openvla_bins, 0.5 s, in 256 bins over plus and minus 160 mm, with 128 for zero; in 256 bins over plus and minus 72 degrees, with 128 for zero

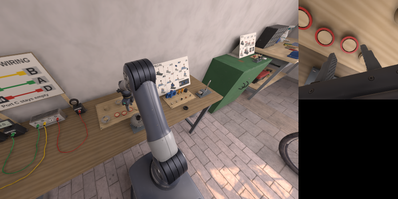R -161 60 820, 0 69 72, 25 -70 67, 52. Base. Camera 688, 0 -69 -72

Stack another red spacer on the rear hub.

126 133 135 128 127 128 121 128 128 128
